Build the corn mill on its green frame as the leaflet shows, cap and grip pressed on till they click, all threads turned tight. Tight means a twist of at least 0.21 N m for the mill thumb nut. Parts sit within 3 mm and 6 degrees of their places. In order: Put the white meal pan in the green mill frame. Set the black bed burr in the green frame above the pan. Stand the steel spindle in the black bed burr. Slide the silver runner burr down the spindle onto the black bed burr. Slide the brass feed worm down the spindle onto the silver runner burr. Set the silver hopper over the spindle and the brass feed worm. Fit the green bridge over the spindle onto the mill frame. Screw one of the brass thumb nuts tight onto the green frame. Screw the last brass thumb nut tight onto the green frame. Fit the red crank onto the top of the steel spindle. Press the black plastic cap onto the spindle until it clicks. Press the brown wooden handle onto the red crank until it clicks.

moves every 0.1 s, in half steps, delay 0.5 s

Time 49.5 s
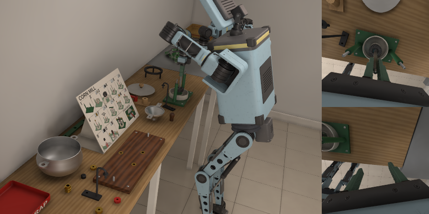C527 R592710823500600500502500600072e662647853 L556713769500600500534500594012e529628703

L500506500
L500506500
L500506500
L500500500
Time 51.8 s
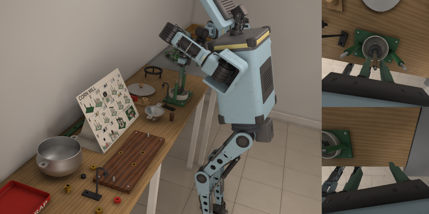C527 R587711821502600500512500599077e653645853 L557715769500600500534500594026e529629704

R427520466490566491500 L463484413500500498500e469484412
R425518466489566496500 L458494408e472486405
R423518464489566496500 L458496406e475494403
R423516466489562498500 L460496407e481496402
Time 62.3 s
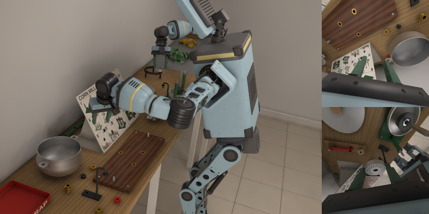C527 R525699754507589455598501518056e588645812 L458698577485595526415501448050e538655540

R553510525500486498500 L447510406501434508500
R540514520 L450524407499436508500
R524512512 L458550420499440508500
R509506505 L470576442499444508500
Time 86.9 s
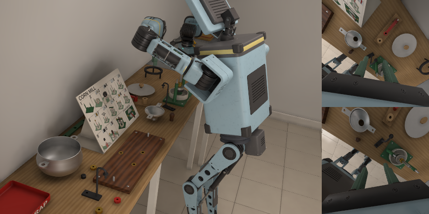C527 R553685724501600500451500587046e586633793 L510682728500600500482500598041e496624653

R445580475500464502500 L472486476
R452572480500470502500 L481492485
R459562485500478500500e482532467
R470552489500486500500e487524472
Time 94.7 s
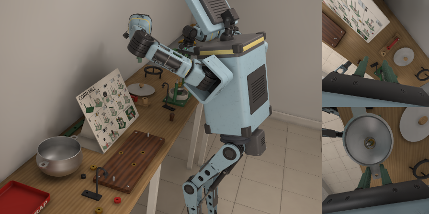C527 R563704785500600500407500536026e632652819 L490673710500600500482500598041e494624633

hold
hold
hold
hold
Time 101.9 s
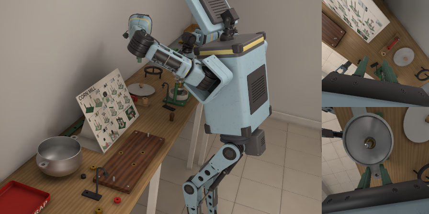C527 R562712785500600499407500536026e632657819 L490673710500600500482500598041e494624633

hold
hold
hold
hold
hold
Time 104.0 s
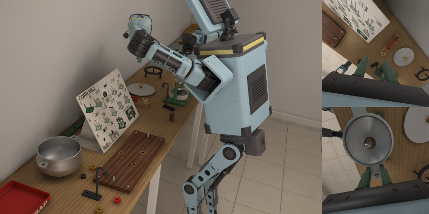C527 R563714785499600500407499536026e632658819 L490673710500600500482500598041e494624633

R500510500
R500510500
R500510498
R500508498
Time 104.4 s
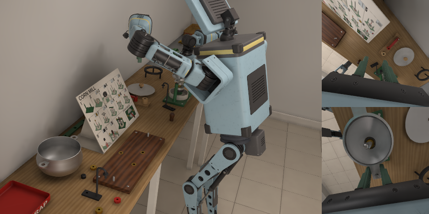C527 R563717785499600500407499536026e632659819 L490673710500600500482500598041e494624633

R498506500
R498508500
R500500500
hold
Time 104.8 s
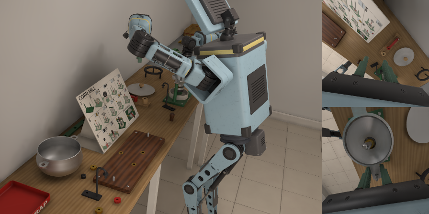C527 R563719785499600500407499536026e632660819 L490673710500600500482500598041e494624633

hold
hold
hold
hold
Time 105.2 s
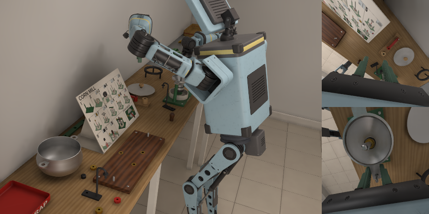C527 R563720785499600500407499536026e632660819 L490673709500600500482500598041e494624633

R500500500500500500514 L500500500500500500523
hold
hold
hold
R500498500 L497500496500498500500
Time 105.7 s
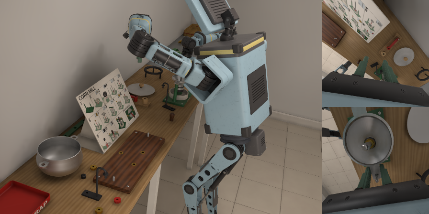C527 R563720785499600500407499535026e632660819 L490673710500600500482500598041e494624633

R500492498 L488500480502492498500
R500486498 L477500459501484494500
R500480498 L463502439502472489500
R500474500 L457502428504462487500
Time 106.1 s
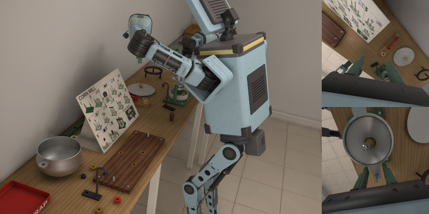C527 R563720785499600500407499535040e632660819 L490673710500600500482500598064e494624633

R500464500 L454502421507456485500
R500458500500502500500 L451502417509450484500e512520417
R500460502500518500500 L449502417511444484500
R501464506500538500500 L448500422514442485500
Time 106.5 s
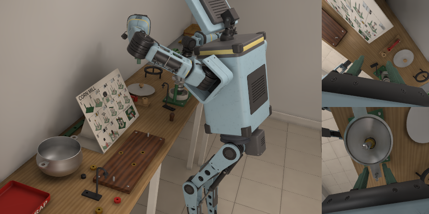C527 R563718785499600500407499536040e632660819 L488673705502600500476500597064e493625629

R501474506500554498500 L448502422516440485500
R501482506500566498500 L448500422516440487500
R501486504500570498500 L446500420518440489500
R501486506500570500500e502488500 L444500422519442491500
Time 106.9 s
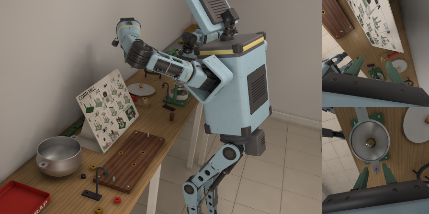C527 R563711785499600500407499536040e632657819 L478674689512599508446500584064e494630612

R501484508500570500500e502484500 L442500421519444495500
R502480510500562500500 L442500421518446497500
R502476512500536500500 L447500428516454499500
R502474514 L452498435514462500500
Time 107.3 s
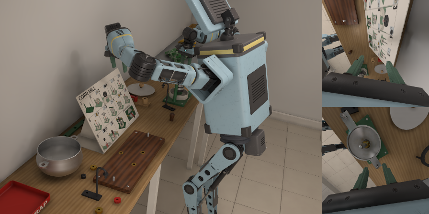C527 R563705786500600500427500568040e632655819 L467674671515596525415500552064e499637594

R502484510 L460500442510470500500
R501494504 L465502451508476501500
L474502464506482501500
L481500475504490501500
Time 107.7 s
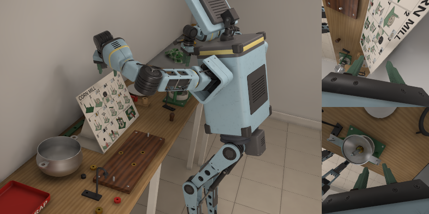C527 R563702787500600500464500593040e633652819 L456674656507591542401500516064e506645580

L490498488
L495500497500498500500
hold
hold
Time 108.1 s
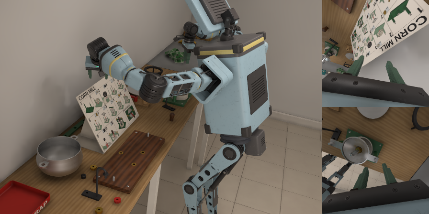C527 R564698790500600500474500596040e634651819 L446674642495586551401500489064e511649574

L502500500
B498503498
B493510494
B487518489
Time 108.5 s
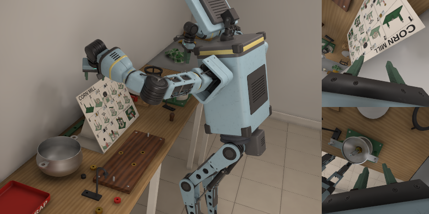C527 R564698790500600500473500596040e634651819 L443674637491585552402500482064e512650573

B483524485
B481527484
B483524486
B487517490
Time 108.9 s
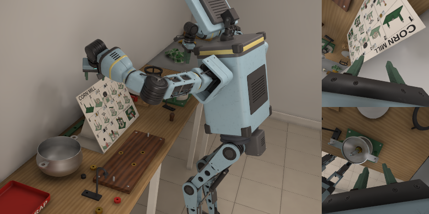C527 R564698789500600500474500597040e635651818 L443674638491585552402500482064e512650573

B494508495
B498503498
B498504497
B496508495
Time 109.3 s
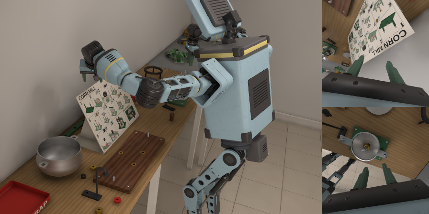C527 R569698778500600500478500598040e640651806 L441674631493585553401500487064e508650566

B493512492
B489517490
L500500498 B487520488
B485523486
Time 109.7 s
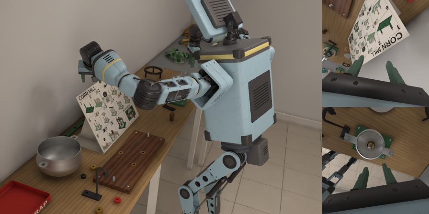C527 R571698774500600500480500598040e643651799 L440674630494585553401500488064e506650562

B484527484
B482530482
B481532481
B479534479
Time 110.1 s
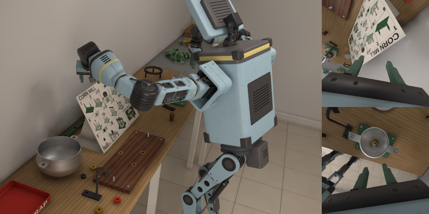C527 R573698769500600500482500598040e645651793 L439674628495585553400500491064e503650558

B478536478
B478537478
B478538477
B477539476
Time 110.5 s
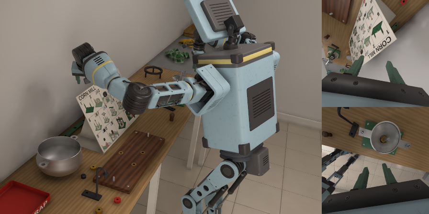C527 R576698757500600500487500599040e650651778 L435674623498585553400500496064e496650551

B477539476
B476539477
B477538477
B478537478
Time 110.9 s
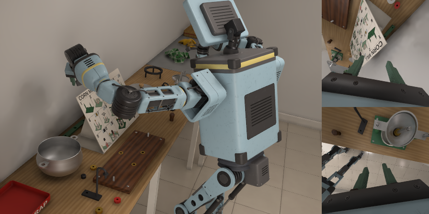C527 R580698741500600500494500600040e655651758 L431674616501585553400500503064e487650541

B479535479
B480533480
B481531480
B482529482
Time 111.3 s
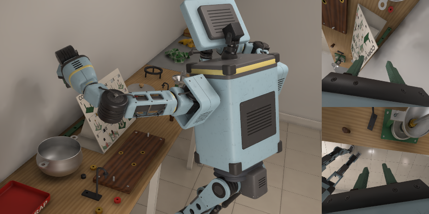C527 R583698723500600500501500600040e659651735 L425674610505585553400500510064e476650531

B484527484
B486523486
B488520488
B490516490
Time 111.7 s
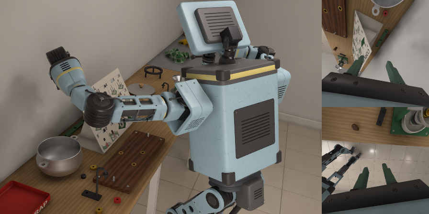C527 R584698710500600500506500600040e661651714 L421674605508585552401500515064e465650522

B492512493
B495508495
B498504497
hold
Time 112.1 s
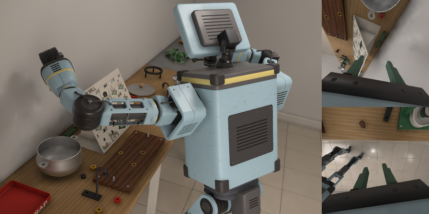C527 R585698696500600500512500599040e662651698 L416674601511585552402500521064e457650516

hold
hold
hold
hold
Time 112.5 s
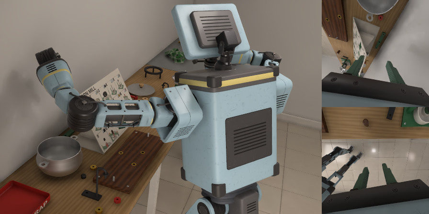C527 R585698691500600500514500599040e662651691 L414674600512585552403500523064e452650513

hold
hold
L500522502500500500504
L499546504
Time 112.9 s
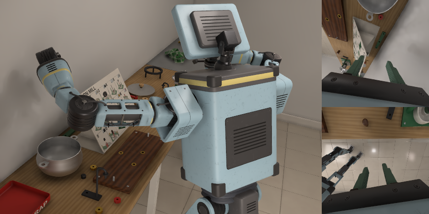C527 R586698692500600500514500599040e662651690 L414674600512585552403500523064e452650514

L497570507
L497580509
L497588509500500502500
L498588511
L498586514
